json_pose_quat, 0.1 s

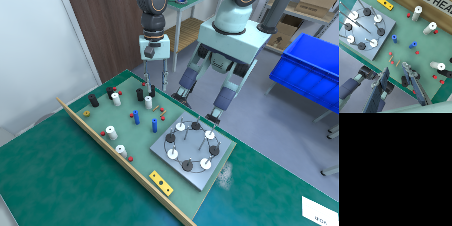R 425 -74 157, 11 15 -98, 75 -67 -2, 45. Base. Camera 760 233 589, -49 -34 -80, -63 77 6
{"arm": {"position": [0.425, -0.074, 0.157], "rotation": [0.045, -0.909, -0.406, -0.081], "gripper": 0.045}, "base": [0.000, 0.000, 0.000]}

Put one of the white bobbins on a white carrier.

{"arm": {"position": [0.437, -0.105, 0.137], "rotation": [0.044, -0.895, -0.436, -0.086]}}
